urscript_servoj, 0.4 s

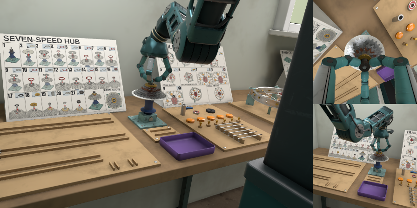R joints 24 29 81 26 -79 140, 562 -165 146, 0 0 -100, -95 -31 0, 24, tips 0 -20 137, 18 10 137, -18 10 136. Torso joints 776. Base. Camera -198 317 367, 79 -53 -32, -53 -84 11
servoj([0.4206, 0.5123, 1.4055, 0.4513, -1.3852, 2.4437])
rq_move(213)
set_thumb([0.000, -0.020, 0.137])
set_index([0.018, 0.010, 0.137])
set_middle([-0.018, 0.010, 0.136])
set_torso([0.776])
set_base([0.000, 0.000, 0.0000])

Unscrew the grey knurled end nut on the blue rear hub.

servoj([0.3781, 0.4754, 1.4704, 0.2532, -1.2959, 2.7595])
rq_move(249)
set_thumb([0.000, -0.003, 0.125])
set_index([-0.003, -0.002, 0.118])
set_middle([0.004, -0.001, 0.119])
set_base([0.000, 0.000, -0.0002])
